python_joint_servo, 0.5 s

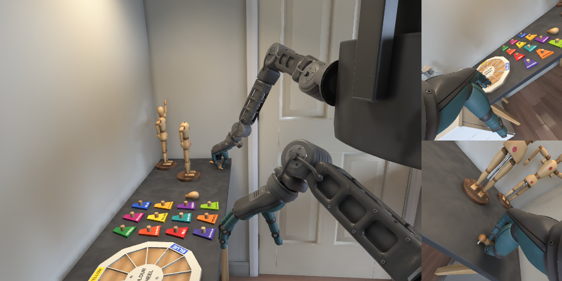R joints 28 111 -94 100 -35 -18 140, 230 -729 17, -4 -21 -98, 91 -42 5, 5, tips 15 30 124, 16 56 126, 6 44 66, -10 41 59. L joints 40 32 -66 130 23 -87 53, 389 0 135, 0 -2 -100, -90 43 -1, 96, tips 15 12 123, 21 -106 124, 4 -106 125, -13 -107 122. Torso joints 448. Camera 607 481 524, -26 -92 -28, -96 28 -5
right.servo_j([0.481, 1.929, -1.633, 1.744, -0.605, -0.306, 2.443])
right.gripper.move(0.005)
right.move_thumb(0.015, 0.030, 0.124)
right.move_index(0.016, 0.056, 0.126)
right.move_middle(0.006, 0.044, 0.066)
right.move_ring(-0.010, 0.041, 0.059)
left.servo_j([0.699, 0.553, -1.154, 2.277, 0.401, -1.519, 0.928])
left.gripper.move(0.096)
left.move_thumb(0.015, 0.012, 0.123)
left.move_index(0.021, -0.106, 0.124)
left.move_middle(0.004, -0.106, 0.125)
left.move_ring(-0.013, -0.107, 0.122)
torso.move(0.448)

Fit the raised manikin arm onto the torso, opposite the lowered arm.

right.servo_j([0.472, 2.000, -1.598, 1.794, -0.578, -0.279, 2.419])
right.gripper.move(0.000)
right.move_thumb(0.016, 0.035, 0.123)
right.move_index(0.017, 0.051, 0.124)
right.move_middle(0.006, 0.044, 0.067)
right.move_ring(-0.010, 0.041, 0.060)
